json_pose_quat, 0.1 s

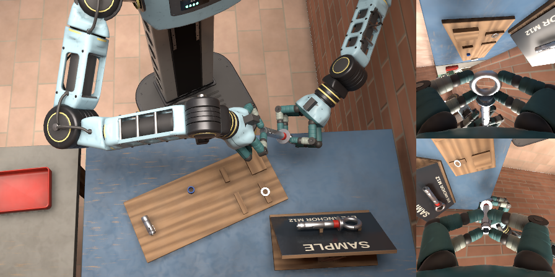R 434 -37 233, 11 56 -82, -97 24 3, 4, tips 19 -10 109, 19 10 109, -19 12 111, -19 -12 111. L 451 40 135, 27 -86 -44, 96 18 24, 33, tips 19 25 109, 19 -24 110, -19 -21 110, -19 21 109. Base. Camera 708 -297 1228, -30 15 -94, 44 90 0
{"right": {"position": [0.434, -0.037, 0.233], "rotation": [0.224, -0.586, 0.753, 0.196], "gripper": 0.004, "thumb": [0.019, -0.010, 0.109], "index": [0.019, 0.010, 0.109], "middle": [-0.019, 0.012, 0.111], "ring": [-0.019, -0.012, 0.111]}, "left": {"position": [0.451, 0.040, 0.135], "rotation": [0.465, 0.588, 0.610, -0.256], "gripper": 0.033, "thumb": [0.019, 0.025, 0.109], "index": [0.019, -0.024, 0.110], "middle": [-0.019, -0.021, 0.110], "ring": [-0.019, 0.021, 0.109]}, "base": [0.000, 0.000, 0.000]}

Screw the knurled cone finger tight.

{"right": {"position": [0.423, -0.030, 0.234], "rotation": [0.148, -0.321, 0.900, 0.255], "middle": [-0.019, 0.002, 0.105], "ring": [-0.019, -0.003, 0.104]}, "left": {"position": [0.451, 0.039, 0.136], "rotation": [0.466, 0.588, 0.610, -0.255], "gripper": 0.017, "thumb": [0.019, 0.013, 0.104], "index": [0.020, -0.005, 0.098], "middle": [-0.017, -0.008, 0.103], "ring": [-0.018, 0.006, 0.097]}}
